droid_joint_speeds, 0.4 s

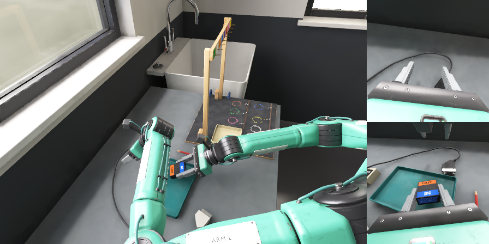R joints 62 -21 -84 65 -141 35 19, 523 446 833, 30 80 -51, 95 -31 8, 50. L joints 44 72 -42 101 38 -82 -108, 619 604 886, 44 49 -75, 74 -68 -1, 68. Torso joints 547. Camera -38 613 1549, 73 -25 -64, -35 -94 -4

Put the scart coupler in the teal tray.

[0.03, -0.02, -0.19, -0.15, 0.14, -0.20, 0.16, 0.64, -0.15, 0.52, 0.07, -0.02, 0.47, 0.75, -0.62, 0.38, 0.000]
